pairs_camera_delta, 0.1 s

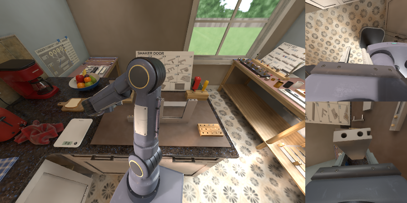R -255 -6 674, 5 -12 99, 13 98 12, 57. L -314 566 94, 0 71 70, 28 -68 68, 36. Base. Head -73 45. Camera 1594, 0 -71 -70

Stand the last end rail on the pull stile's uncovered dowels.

R: position x=+12 y=-6 z=-12 rotation rx=-0.5 ry=+1.0 rz=-9.6 grip=-10 | L: rotation rx=+0.1 ry=-0.1 rz=+0.1
